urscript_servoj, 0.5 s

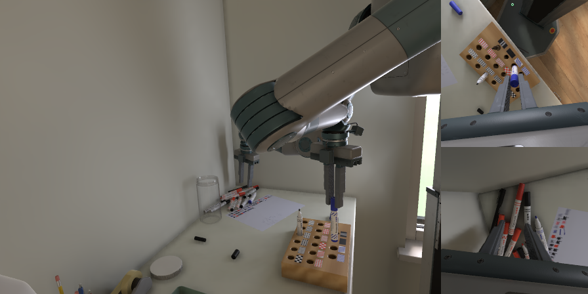R joints 21 7 41 79 -8 -91 89, 523 -568 61, 10 -10 -99, -74 65 -14, 46. L joints 63 9 -114 132 52 -90 -13, 253 -1 196, 0 1 -100, -61 79 1, 18. Torso joints 920. Base. Camera 476 742 530, 12 -97 -21, -99 -11 -8
servoj([0.3589, 0.1299, 0.7216, 1.3728, -0.1459, -1.5811, 1.5493]) # right
rq_move(164) # right
servoj([1.0977, 0.1487, -1.9896, 2.3105, 0.9052, -1.5680, -0.2202]) # left
rq_move(219) # left
set_torso([0.920])
set_base([0.000, 0.000, 0.0000])

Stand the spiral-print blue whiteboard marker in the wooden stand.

servoj([0.3847, 0.1414, 0.7531, 1.3231, -0.1647, -1.5735, 1.6057]) # right
servoj([1.0833, 0.1550, -2.0063, 2.2929, 0.8786, -1.5525, -0.2311]) # left
rq_move(232) # left
set_base([0.000, 0.000, 0.0001])
